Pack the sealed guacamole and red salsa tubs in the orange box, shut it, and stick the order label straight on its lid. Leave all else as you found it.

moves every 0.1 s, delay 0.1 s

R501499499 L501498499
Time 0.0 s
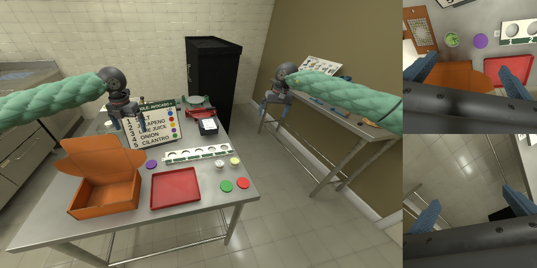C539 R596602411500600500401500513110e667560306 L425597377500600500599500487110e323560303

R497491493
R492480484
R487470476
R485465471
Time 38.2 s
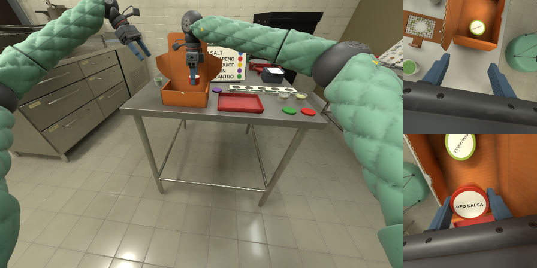C539 R495560423500600500514500599059e597524348 L439536438555583492486500401069e356542340

L526522525e529507523
L528530508e516512513
L524529497e507515506
L521525495
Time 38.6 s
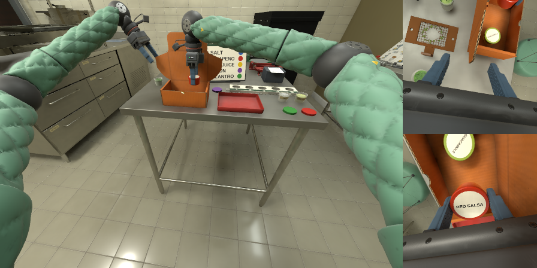C539 R495561423500600500514500599059e596524348 L447544449557582492486500401069e364544347

L514515497
L508507498
hold
hold
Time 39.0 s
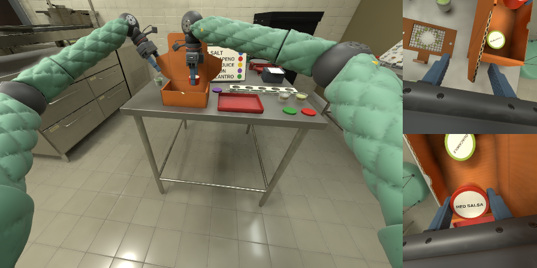C539 R495561423500600500514500599059e596524348 L453553448557582492486500401069e364548347

R500498498
hold
R501500499
R501511499
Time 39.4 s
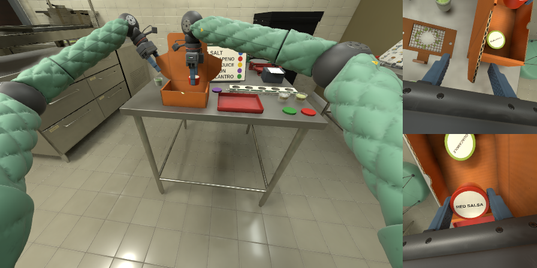C539 R495561423500600500514500599059e596524348 L453553448557582492486500401069e364548347

R500524499
R500534500
R501535500
R501531498 L501498499
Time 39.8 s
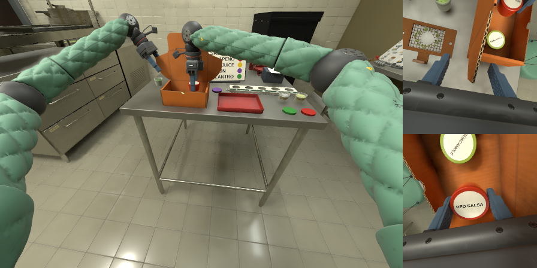C539 R495570423500600500514500599059e597529349 L453553448557582492486500401069e364548347

R501522498
R501516499
R501513499
R501507499
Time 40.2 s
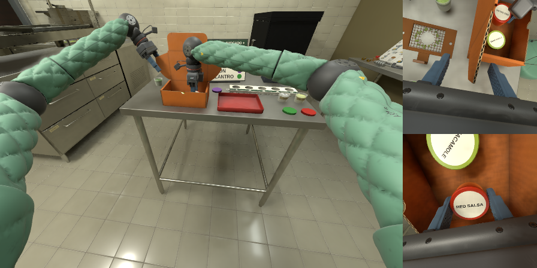C539 R495582423500600500515500599059e598535350 L453553448557582492486500401069e364548347

hold
hold
R501500499500500500511
hold
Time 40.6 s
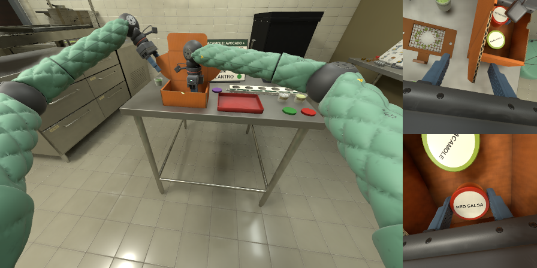C539 R495584423500600500514500599059e598536350 L453553448557582492486500401069e364548347

hold
hold
R500488498
R500471498
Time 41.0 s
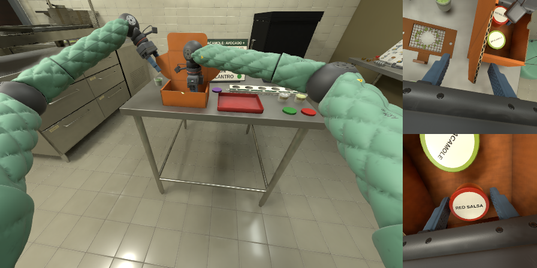C539 R495584423500600500514500599070e598536350 L453553448557582492486500401069e364548347

R501456499
R502446499
R509447498501500504500
R521453496502500511500
